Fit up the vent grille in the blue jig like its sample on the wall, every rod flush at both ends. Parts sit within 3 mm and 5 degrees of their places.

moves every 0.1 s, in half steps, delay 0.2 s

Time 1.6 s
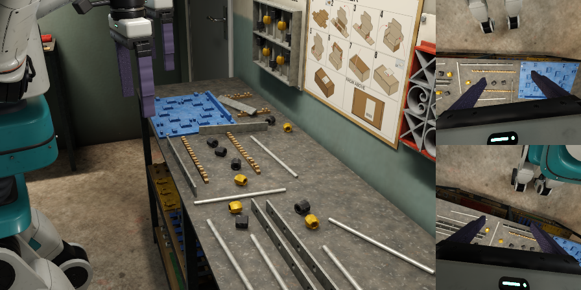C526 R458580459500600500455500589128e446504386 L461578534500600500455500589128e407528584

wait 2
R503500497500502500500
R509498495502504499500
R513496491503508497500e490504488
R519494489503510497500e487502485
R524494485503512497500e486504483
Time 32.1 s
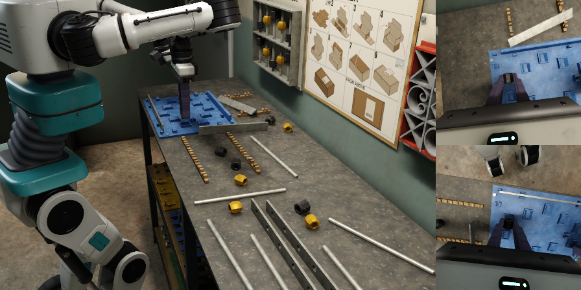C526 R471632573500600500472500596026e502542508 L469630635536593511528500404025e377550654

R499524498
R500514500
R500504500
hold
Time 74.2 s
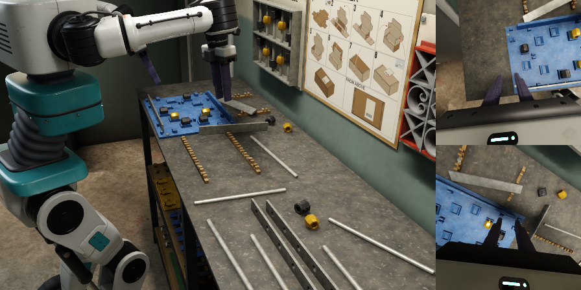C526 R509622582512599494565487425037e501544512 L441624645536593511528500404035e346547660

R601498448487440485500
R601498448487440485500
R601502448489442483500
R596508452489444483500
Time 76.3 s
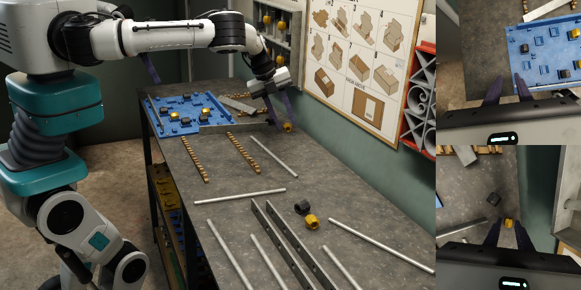C526 R552638562538592499592462498037e504551496 L441624645536593511528500404035e346547660

R500500500
R500500500502500499464
hold
hold
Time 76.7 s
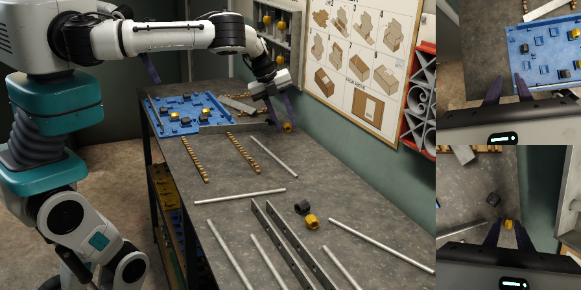C526 R553639562538592499592462498037e504552495 L441624645536593511528500404035e346547660

hold
hold
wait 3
R500476500
R500450500
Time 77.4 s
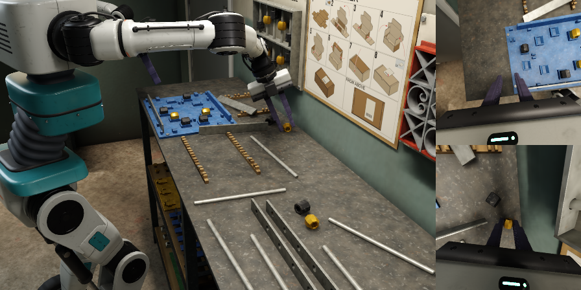C526 R553639562539592499592461498027e504552495 L441624645536593511528500404035e346547660

R495424504501502502500e498462491
R486414512501506504500e496458498
R461430531506518510500e496468517
R432458553513530518500e496482532
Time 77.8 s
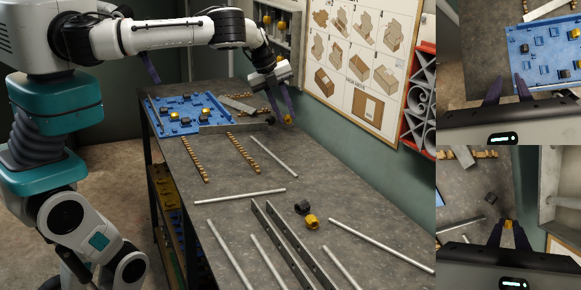C526 R552627563538593500592462497027e504545494 L441624645536593511528500404035e346547660

R418480564515538521500
R414490568517540523500
R412496570517540523500
R413496571517540523500
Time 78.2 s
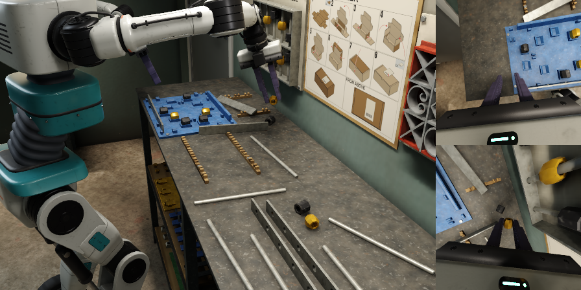C526 R537618574525597501593476472027e503542502 L441624645536593511528500404035e346547660

R413496571518540521500
R413498571518540521500
R413502571518540524500e493508532
R415504573518540524500e492506531
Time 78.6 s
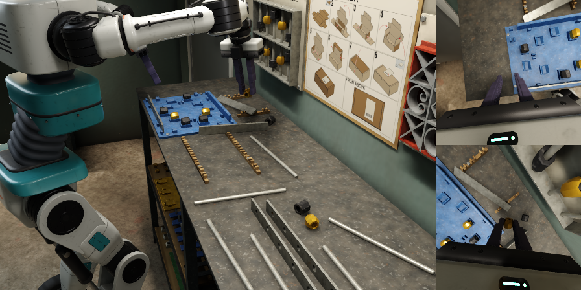C526 R518617590511599509582496443027e502544511 L441624645536593511528500404035e346547660

R415506573518540521500
R413508571518540521500
R415508573518540524500
R419512572518540524500
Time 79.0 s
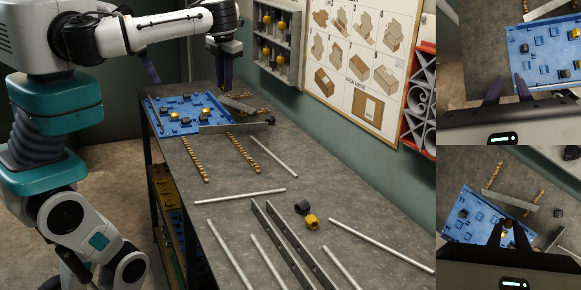C526 R499619605498598520560517422027e500546518 L441624645536593511528500404035e346547660

R424522565517536520500
R436530554514530517500
R463540531508518509500
R488542510
